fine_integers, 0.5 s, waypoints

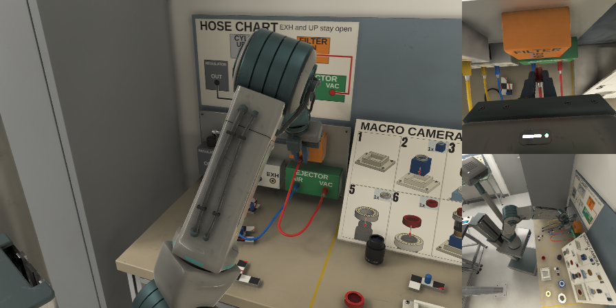R 616 192 1015, 42 17 -89, 38 -93 1, 13. Base. Camera -175 -371 1490, 62 65 -43, 71 -70 -4
61634,19173,101530,-29186,-5731,-7046,1256,0,0,0

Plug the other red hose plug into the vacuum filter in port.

62896,19555,101579,-29143,-5693,-6966,0,2,0,1
